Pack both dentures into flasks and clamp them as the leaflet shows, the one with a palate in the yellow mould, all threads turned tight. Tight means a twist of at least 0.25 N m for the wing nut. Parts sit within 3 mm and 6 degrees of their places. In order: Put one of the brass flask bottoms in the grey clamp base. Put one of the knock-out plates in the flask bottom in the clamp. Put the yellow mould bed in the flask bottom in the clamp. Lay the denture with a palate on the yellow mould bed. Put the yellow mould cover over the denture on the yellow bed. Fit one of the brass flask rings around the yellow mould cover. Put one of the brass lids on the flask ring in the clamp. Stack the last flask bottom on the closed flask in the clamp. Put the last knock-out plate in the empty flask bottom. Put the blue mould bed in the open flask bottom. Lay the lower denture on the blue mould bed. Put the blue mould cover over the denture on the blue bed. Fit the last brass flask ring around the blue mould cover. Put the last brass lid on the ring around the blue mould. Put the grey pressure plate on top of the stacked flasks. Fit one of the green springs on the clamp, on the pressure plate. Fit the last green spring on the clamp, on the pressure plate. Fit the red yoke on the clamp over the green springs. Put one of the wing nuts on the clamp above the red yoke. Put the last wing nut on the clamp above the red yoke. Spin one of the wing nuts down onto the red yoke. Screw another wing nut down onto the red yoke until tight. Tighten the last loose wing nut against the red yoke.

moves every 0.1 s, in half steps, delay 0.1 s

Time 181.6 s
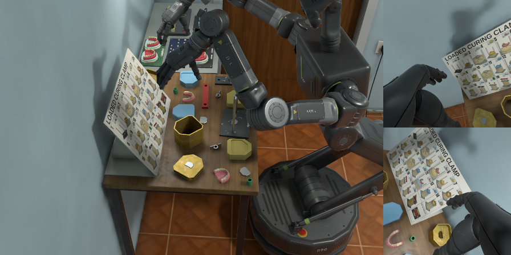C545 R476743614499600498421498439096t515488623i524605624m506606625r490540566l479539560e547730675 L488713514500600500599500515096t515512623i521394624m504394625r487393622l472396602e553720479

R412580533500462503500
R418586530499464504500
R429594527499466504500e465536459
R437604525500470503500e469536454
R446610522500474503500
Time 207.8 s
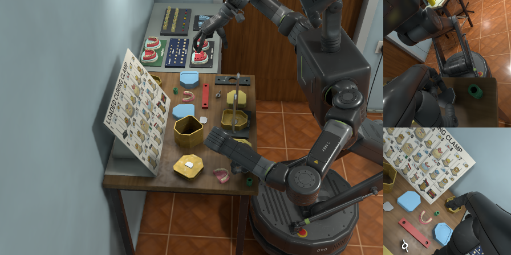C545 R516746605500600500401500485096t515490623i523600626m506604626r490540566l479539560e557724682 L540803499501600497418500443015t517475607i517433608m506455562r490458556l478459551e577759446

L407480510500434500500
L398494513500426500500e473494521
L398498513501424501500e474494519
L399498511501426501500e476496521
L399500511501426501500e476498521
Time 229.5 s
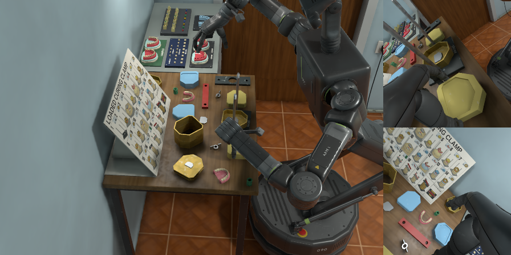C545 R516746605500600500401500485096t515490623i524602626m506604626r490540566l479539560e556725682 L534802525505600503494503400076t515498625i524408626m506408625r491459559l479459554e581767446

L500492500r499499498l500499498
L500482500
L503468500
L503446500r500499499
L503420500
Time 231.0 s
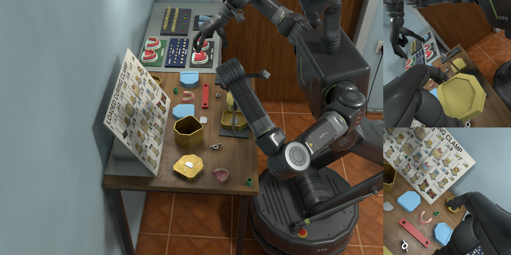C545 R516746605500600500401500485096t515490623i524602626m506604626r490540566l479539560e556724682 L534740531505600503493503400076t515498625i524408626m506408625r490458556l478458551e563735457

L496444607501508499500e445454584
L494462620501510499500e449460591
L496494610500510500500
L499544585
L499592551501502501500
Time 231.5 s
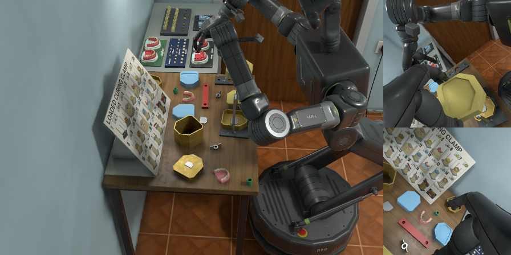C545 R516746606500600500401500485096t515490623i524602626m506604626r490540566l479539560e556725682 L532731557506600502486503401076t515498625i524408626m506408625r490458556l478458551e552728477

L501616521503502500500
L501626504e503576477
L501626501e509572475
L503624503e510570479
L504626501e512574483
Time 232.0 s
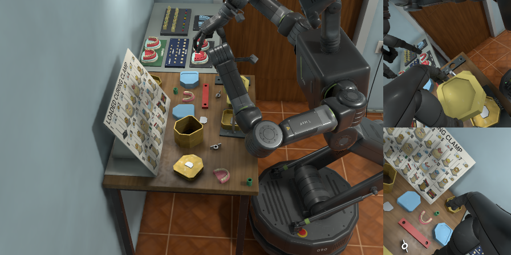C545 R516746605500600500401500485096t515490623i524602626m506604626r490540566l479539560e556725682 L532761563507600503485504401076t515498625i524408626m506408625r490458556l478458551e552746473

L503618500e514568486
L501606499
L503584497
L503558497
L501534499
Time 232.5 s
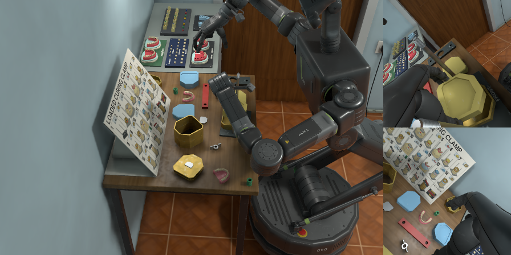C545 R516746605500600500401500485096t515490623i524602626m506604626r490540566l479539560e556725682 L532788563507600503485504401076t515498625i524408626m506408625r490458556l478458551e555761471

hold
hold
hold
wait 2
L503496497
hold
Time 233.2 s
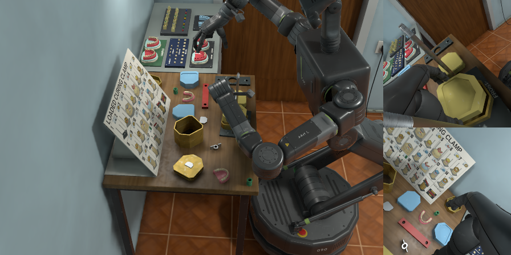C545 R516746605500600500401500485096t515490623i524602626m506604626r490540566l479539560e556725682 L532791563507600503485504401076t515498625i524408626m506408625r490458556l478458551e556762471

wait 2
L503500497499500499500
L503502497499500496500
L503506497499500493500
L501508499
L501508499
L501508499
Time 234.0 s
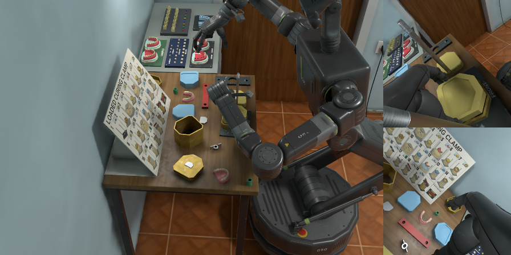C545 R516746605500600500401500485096t515490623i524602626m506604626r490540566l479539560e556725682 L532793563510599502485504401076t515498625i524408626m506408625r490458556l478458551e556763471

L501508499
L503508497
L504508499
L503508500
L501506499
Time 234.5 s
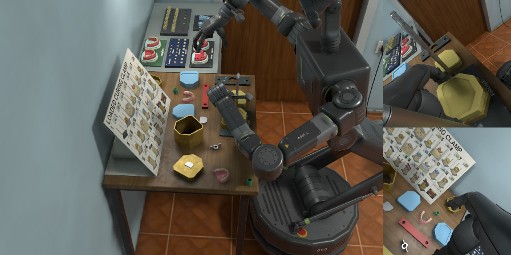C545 R516746605500600500401500485096t515490623i524602626m506604626r490540566l479539560e556725682 L533796563510599502485504401076t515498625i524408626m506408625r490458556l478458551e556764471

hold
hold
L501500499t501481500i499509500m500511499
Lt500501500i500501500m500501500
Li500499500m500499500
Lt500501500i500498500m500498500
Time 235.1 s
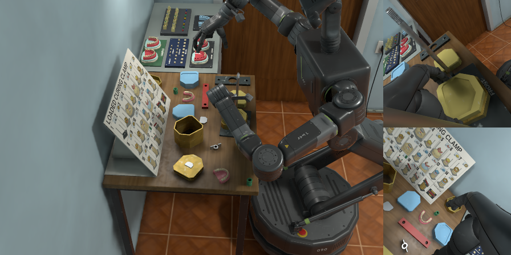C545 R516746606500600500401500485096t515490623i524602626m506604626r490540566l479539560e556725682 L532797563510600502485503401078t515500625i524407626m506407625r490458556l478458551e556765471

Lt500501500i500498500m500498500
Lt500502500i500497500m500497500
hold
Li500499500
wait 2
L501480499t500500501
L501446499
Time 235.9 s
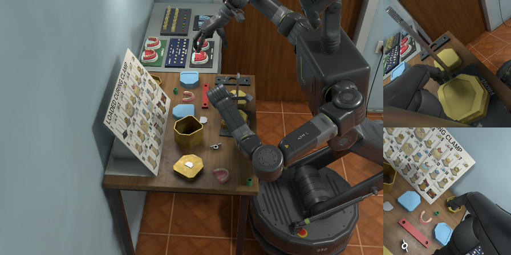C545 R516746605500600500401500485096t515490623i524602626m506604626r490540566l479539560e556725682 L532797563510599502485503401086t515504625i524403626m507403625r490458556l478458551e556764471

L503408500m500498500r500501502l500501501e486450503
L504384499t500500499i500499500r500503503l500501504e483434505
L504370499t500501499i500498500r500501506l500501503e483428511
L501364499r500501504l501501505e484426515
L501370499r500500503l501501504e486428520
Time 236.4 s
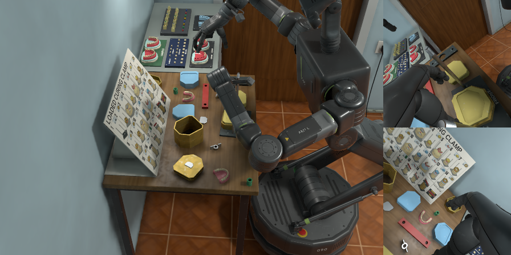C545 R516746605500600500401500485096t515490623i524602626m506604626r490540566l479539560e556725682 L533772563510600502485504401088t515504625i524402626m507401625r490460561l478460555e552749473

L501382499t500501500r500500502l501501504e488432520
L504414499r500500502l500500502
L503454497r500500502l500500502
Lr500500502
L501498499r500500502
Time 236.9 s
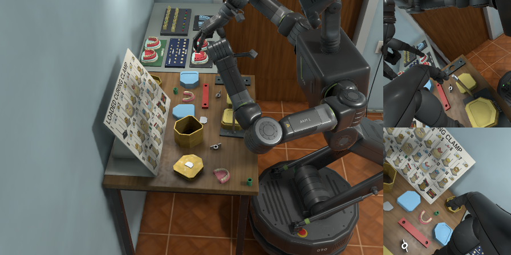C545 R516746606500600500401500485096t515490623i524602626m506604626r490540566l479539560e556725682 L533751563510599502485503401089t515506624i524401626m507401625r490460564l479461559e551738476

hold
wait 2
Li499499500
Lt500502500i497497500m499514498
Lt500504499i494495499m498541483
Lt500505499i493495498m499551461
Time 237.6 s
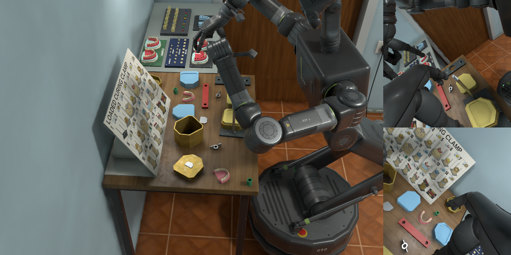C545 R516746605500600500401500485096t515490623i524602626m506604626r490540566l479539560e556725682 L532751563510599502485503401084t515508624i521398625m505420622r490460566l479461560e551738476

Lt500505499m501536455
Li497498499m501515468
hold
Lm500501495
hold
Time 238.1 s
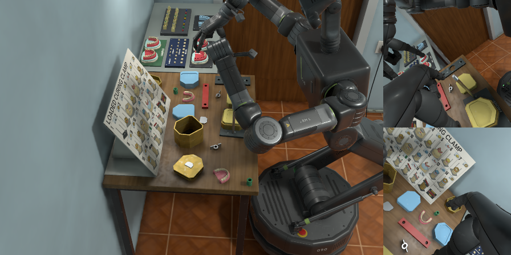C545 R516746605500600500401500485096t515490623i524602626m506604626r490540566l479539560e556725682 L532751563510599502485503401072t515512623i515395624m506457576r490460566l479461560e551738476

L499498484500498497500t500493502i500506502
L493498462500492494500t500487502i500511502
L488510436499486490500t500487501i500512501
L487530421499480484500i500509500
L484550412497478480500t500493501i500507501m500500499r500500499l500500499
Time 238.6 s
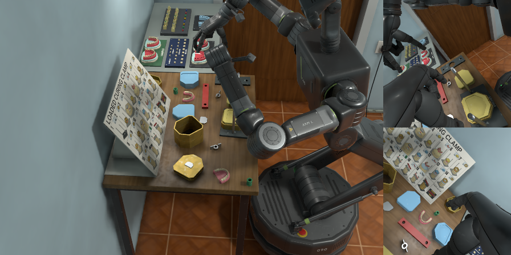C545 R516746605500600500401500485096t515490623i524602626m506604626r490540566l479539560e556725682 L530753552516599503494504400051t515498625i515408626m506456574r490460566l479461560e555742469

L484560409497478480500t500500499i500501500m501500500r500499500e542538440
L484564412497480480500t500494500i500505500e545536443
L486562414499480482500t501482499i501517499m500500498r500500498l500500498e545534448
L484564412500478483500t499500500i500499500m499500500r500500501l500500501e544536454
L483564411502478482500t499505500r500500501e546534458
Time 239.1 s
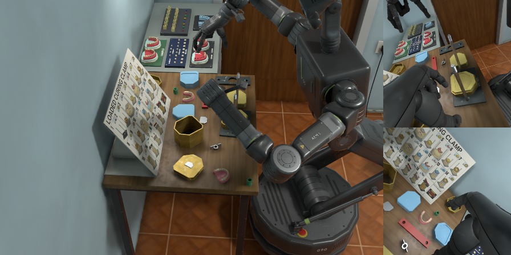C545 R516746605500600500401500485096t515490623i524602626m506604626r490540566l479539560e556725682 L527769530532595506513502401032t515486625i516420626m506456573r490460565l478461558e566751455

L484564412502478482500i499490499m500500501
L486562414502480482500t500504499
L484562412503478483500
L484562412504478482500
L486564414504480482500
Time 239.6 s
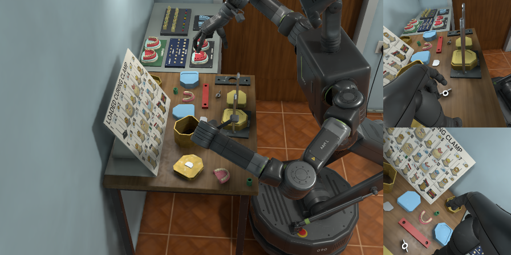C545 R516746605500600500401500485096t515490623i524602626m506604626r490540566l479539560e556725682 L523785508545588517532502405047t515495624i515410625m506456574r490459566l478461560e576759447

L487564418503480483500
L488556433503484489500e514514492
L493546456503490492500e507510496
L497530477501494496500
hold
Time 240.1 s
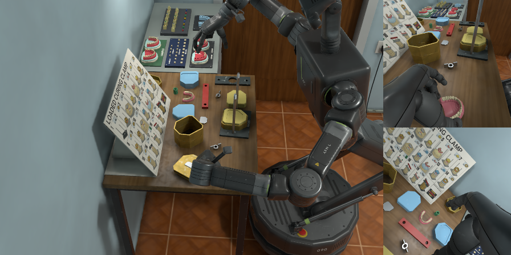C545 R516746605500600500401500485096t515490623i524602626m506604626r490540566l479539560e556725682 L520798494551582526544501410047t515496624i515410625m506456574r490459566l478461560e579763445

L501500499
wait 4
L501498501
L500498503
hold
hold
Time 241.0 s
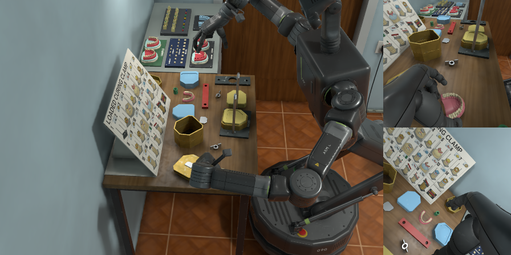C545 R516746605500600500401500485096t515490623i524602626m506604626r490540566l479539560e556725682 L520799494551582525544500410047t515496624i515410625m506456574r490459566l478461560e579763446

hold
L503520500
L503540500t500495500i500504500
L504536501t500490500i500510500
Lt500486500i500513500
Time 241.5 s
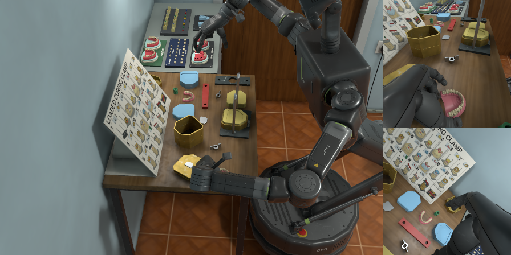C545 R516746605500600500401500485096t515490623i524602626m506604626r490540566l479539560e556725682 L520805494551582525544500410041t515491624i515415625m506456574r490459566l478461560e579766446

L501500501500500500500t500497500i500503500
Lt501495500i501505500m500500499r500500498l501500498
Lt501491499i501509499m500500497r500500497
Lt501489499i501511499l501500497
Lt500488499i500512499m500500497r500500497
Lm500500497r500500497l501500497
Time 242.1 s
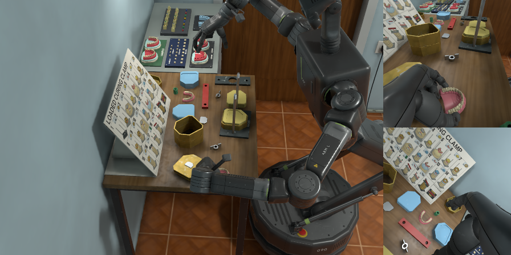C545 R516746605500600500401500485096t515490623i524602626m506604626r490540566l479539560e556725682 L520805494551582525544500410033t515486624i515420625m506456571r490459564l479461557e579766446

Lt500488499i501512499m500500497
Lm500500497r500500497l500500498
Lm500500497l500500498
L503496500
L503492500m500500497r500499497l500499498
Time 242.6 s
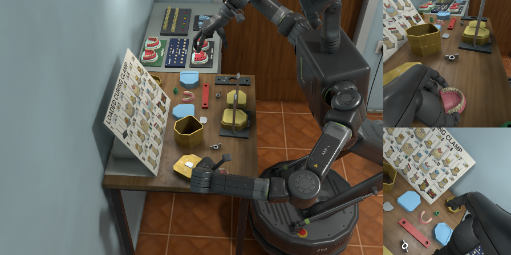C545 R516746605500600500401500485096t515490623i524602626m506604626r490540566l479539560e556725682 L520805494551582525544500410033t515486624i515420625m506456566r491460559l479460554e579766446

L501480501
L503466506
L505448520500504500500m500499498r499499499l500499499
L509430538500510500500
L513412560500516500500e473468512
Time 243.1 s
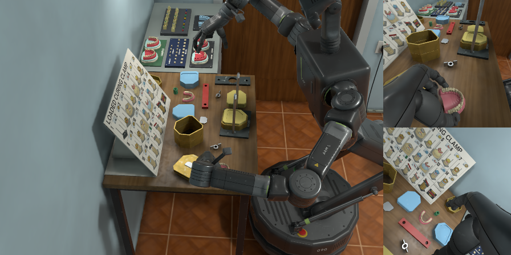C545 R516746605500600500401500485096t515490623i524602626m506604626r490540566l479539560e556725682 L521795498552582524541500409033t515486624i515420625m506455563r490458557l478459552e578763446

L517400575500520500500t501488499r500499499l500499499
L519394582500520500500
L519394585500520500500
L519394585500522500500
L522392585500522500500e447450546
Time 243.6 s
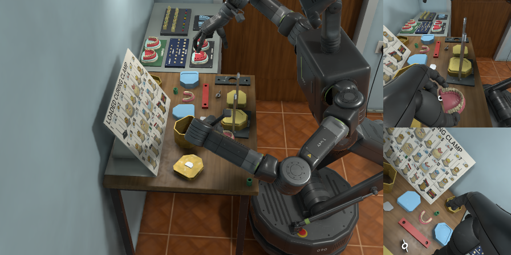C545 R516746605500600500401500485096t515490623i524602626m506604626r490540566l479539560e556725682 L525770517555582514525500403033t515486624i515420625m506455563r490457556l478458551e567754453

L522394585500522500500e447444552
L522394585500520500500
L521400591501522501500
L524410599501524501500
L527428608500528500500
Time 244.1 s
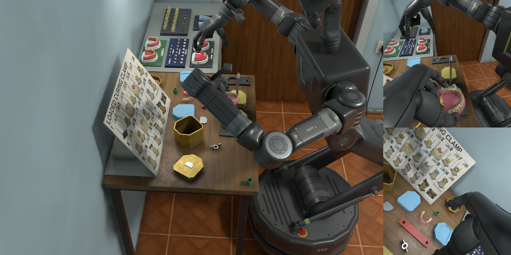C545 R516746605500600500401500485096t515490623i524602626m506604626r490540566l479539560e556725682 L530745540556583503505500400033t515486624i515420625m506455563r490457556l478458551e554740469

L528444618500530500500e453456607
L524492602500526500500e468482584
L517558570501516501500e481528546
L511610534501508499500e493566510
L505630514501504499500e502576493
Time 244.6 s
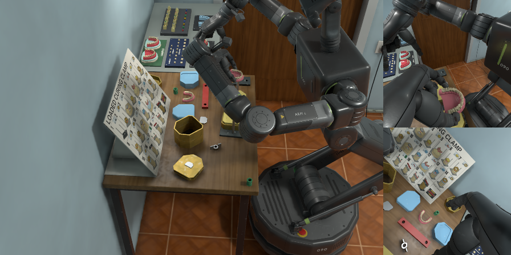C545 R516746606500600500401500485096t515490623i524602626m506604626r490540566l479539560e556724682 L535749561556583492486500401033t515486624i515420625m506455563r490457556l478458551e547741486

L504634507501502501500e504576490
L504632507501502501500e509574492
L506626506e510568496
L503614503e511560497
L501594499
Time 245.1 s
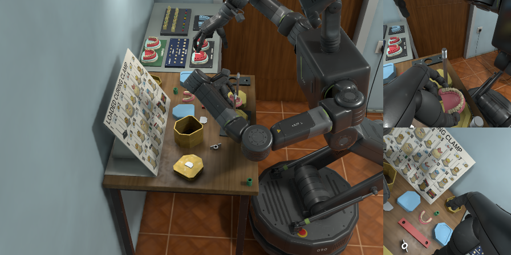C545 R516746606500600500401500485096t515490623i524602626m506604626r490540566l479539560e556724682 L535782563556582491485500401033t515486624i515420625m506455563r490457556l478458551e549758484

L500568497
L503540497
hold
hold
L501496499
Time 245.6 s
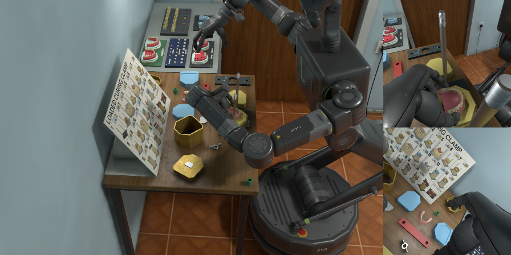C545 R516746605500600500401500485096t515490623i524602626m506604626r490540566l479539560e556724682 L535792563556583492485500401033t515486624i515420625m506455563r490457556l478458551e550764484

hold
hold
hold
hold
L503498497
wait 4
L500502497499500496500
L500504497499500490500
L500506497t502488499
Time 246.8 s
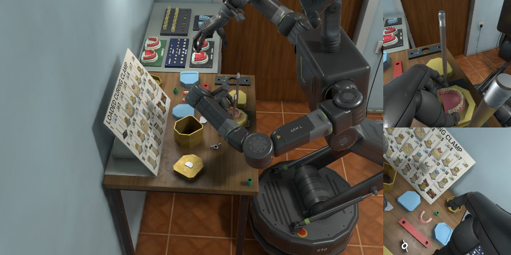C545 R516746605500600500401500485096t515490623i524602626m506604626r490540566l479539560e556724682 L535793562557582491485500401033t515486624i515420625m506455563r490457556l478458551e550764485

L503506497499500496500
L503508497
L501508499
L501504499
hold
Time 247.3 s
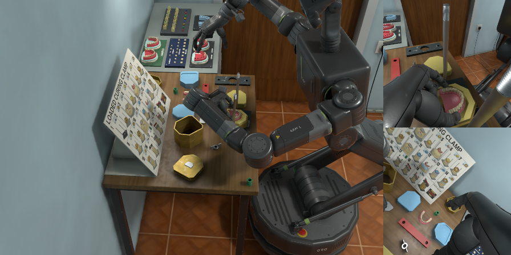C545 R516746605500600500401500485096t515490623i524602626m506604626r490540566l479539560e556724682 L535795562560580491485500401033t516486625i515420625m506455563r490457556l478458551e550766485

hold
hold
Lt500494500i500506500
Lt500499500i500501500
Lt500501500i500499500
Lt500502500i500499500
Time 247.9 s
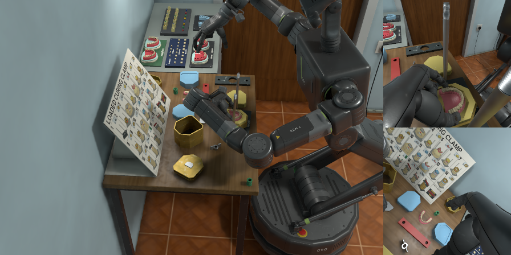C545 R516746606500600500401500485096t515490623i524602626m506604626r490540566l479539560e556724682 L535795562560580491485500401035t516487625i515418625m506455563r490457556l478458551e550766485

Lt500503500i500499500
Lt500503500i500498500
Lt500504500i500497500
Li500498500
Lt500501500
Lm500501504r500500503l501502502
R510512496500488500500t500501501i500501500m500499500 L501480499m500501506r500501504l500501503
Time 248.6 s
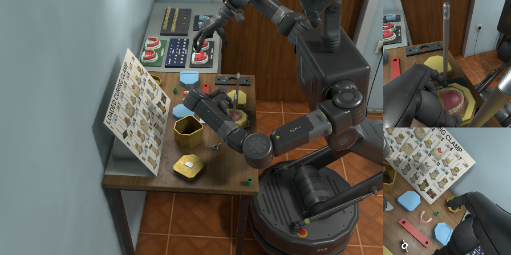C545 R516746605500600500401500485096t515490623i524602626m506604626r490540566l479539560e556724682 L535795562560580491485500401041t516491625i515415625m506456563r490458556l478458551e550766485

R526538492500468500500 L501446499t499500500m500500506r500502507l501502506
R540564489500448500500 L503410500m500500506l500501504e487452498
R548582486499434501500 L504384499m500500506r500500504e486438500
R554592484499428501500 L504370496r500500502l500500502e487432501
R555594482500426500500 L503366494501498501500r500500502e490432504
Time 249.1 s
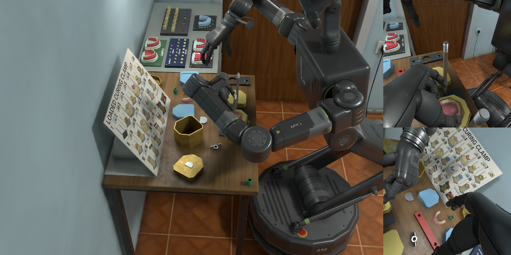C545 R525763603500600500417500444096t515491624i524603625m506603626r490540566l479539560e565735690 L535773562559580491485500401040t515491625i515415625m506456573r490459564l478460557e548754485

R554594481500424500500 L504366493501496501500e493430507
R553594482499424501500 L503364492500496500500r500500502l500500501e494426511
R554596484499424501500 L505374479500488503500e504430490
R554596484500426500500 L506390458500474508500e519440456
R547584485500436500500 L509420427501456516500l501501501e544458404
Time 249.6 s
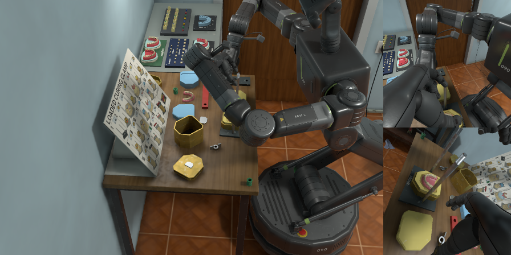C545 R538787599500600499469499405096t515491624i524603625m506603626r490540566l479539560e571744695 L536741558557582497495500400040t515491625i515415625m506456574r490459566l478460559e549737482

R534570486499454501500 L514462400498440521500
R520548492499474501500 L517494383495428524500
R510520496500488500500 L518504381493426524500
L518508387490426524500
L517508388487426521500e630490398
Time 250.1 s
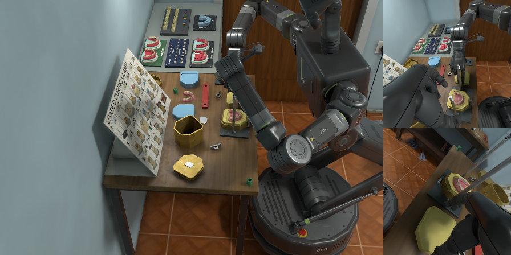C545 R542798597500600499491499400096t515491624i524603625m506603626r490540566l479539560e570747694 L538738532534592520551500414040t515491625i515415625m506456574r490459567l479461560e573735448

L517508388483426520500
R500498500 L516508390480428517500
L514510391479428515500
L514508391477426511500
L516508393476426510500
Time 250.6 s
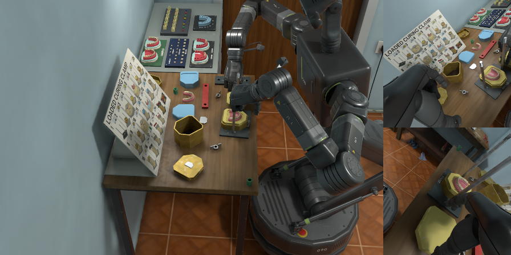C545 R542798597500600499491499400096t515491624i524603625m506603626r490540566l479539560e570747694 L541741504507598517593500462040t515491625i515415625m506456574r490459567l479461560e602734433

L513508393474426505500
L511508405476434501500
L508506422480446500500
L505504451486464500500
L503502477
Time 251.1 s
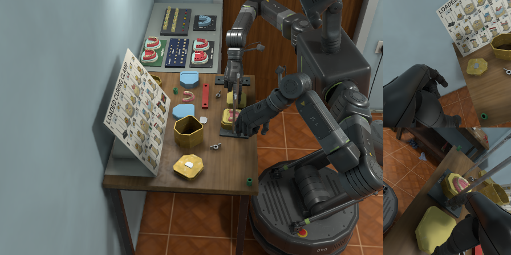C545 R542798597500600499491499400096t515491624i524603625m506603626r490540566l479539560e570747694 L543743482499600501599501513040t515491625i515415625m506456574r490459567l479461560e611734431

L501500496496496499500
hold
hold
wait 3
L500498503
hold
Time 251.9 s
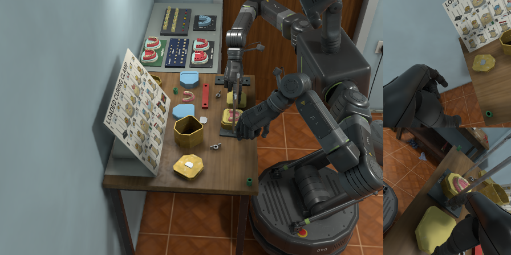C545 R542798597500600499491499400096t515491624i524603625m506603626r490540566l479539560e570747694 L543744481500600500599501515040t515491625i515415625m506456574r490459567l479461560e610733431

hold
hold
R501524501
R501546501t500503500i500498500m500498500
R501540501t500508500i500492500m500492500
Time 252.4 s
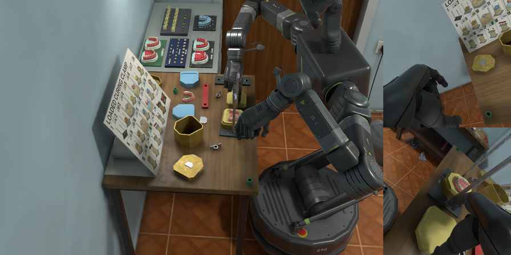C545 R542801597500600499491499400096t515491624i524602625m506603626r490540566l479539560e570748694 L543744481500600500599501515040t515491625i515415625m506456574r490459567l479461560e610733431

Rt500512500i500489500m500489500
Rt500503501i500501500m500501500
Rt500512503i500497502m500498500r500500498l500501498
Rt501522503i499490503m500491500r500500497l501500497
Rt501527502i499485502m500486500r500500497l501500497
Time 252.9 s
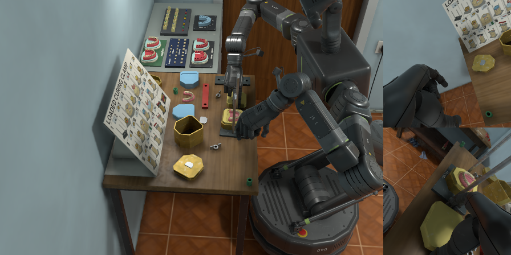C545 R542804597500600499491499400087t515497625i524599626m506599625r490540565l478539559e570749694 L543744482500600500599501515040t515491625i515415625m506456574r490459567l479461560e610733431

Rt501526502i499485502r500500497l501501497
R501500501t501526501i499484501m500486499r500500497l501501497
Rr500500497
Rm500486500r500500497l500500498
hold
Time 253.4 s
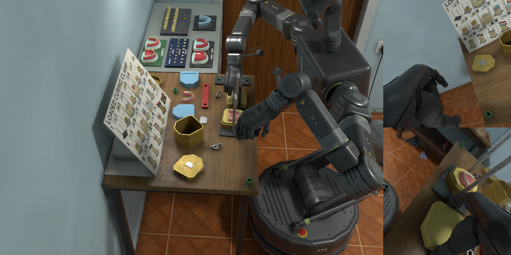C545 R542804597500600499491499400084t515497625i523597626m506597625r490540560l479540554e570749694 L543744481500600500599501515040t515491625i515415625m506456574r490459567l479461560e610733431

R500496500i499486502m500487500r500501497l500500498
R500492500
R500482500
R501470501r500501499l500501499
R501448501
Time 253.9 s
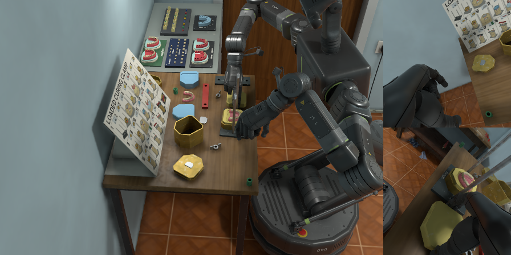C545 R542802597500600499491499400084t515498625i523597626m506597625r490541557l479540552e570748694 L543744482500600500599500515040t515491625i515415625m506456574r490459567l479461560e610733431

R501422499
R501398499r499501499l500501499
R500382497500502500500e490464496
R500374497500504500500e486458491
R501370496500506500500
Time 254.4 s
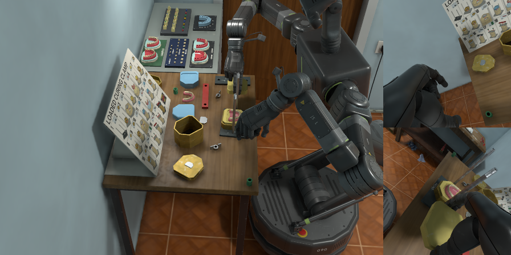C545 R542780597499600499490499401084t515498625i523597626m506597625r490542556l478542551e569741693 L543743482500600500599501515040t515491625i515415625m506456574r490459567l479461560e610733431

R501370496499506499500
R501370496499506499500
R500370492500512500500e466448474
R499374484500518500500t500526502r500501500e468440467
R499396473500534500500
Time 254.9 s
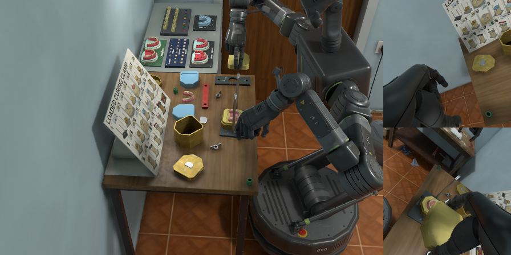C545 R542748596499600499482498402084t515498625i523597626m506597625r490542556l478542551e562729688 L543744482500600500599500515040t515491625i515415625m506456574r490459567l479461560e610733431

R496436459501556499500
R495470446500572500500
R494488442500576500500
R495494441500576500500e474422439
R494496442500578500500
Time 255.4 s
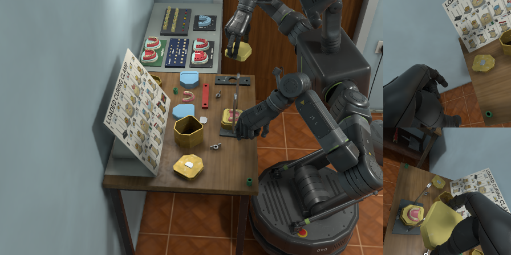C545 R541736584499600500436499424085t514497625i523597626m506597626r490543556l478542551e555713675 L543744482500600500599500515040t515491625i515415625m506456574r490459567l479461560e610733431

R495496443499578501500
R495494443499578501500
R495496443499578501500
R494500442500578500500e497420377
R496528450500566500500
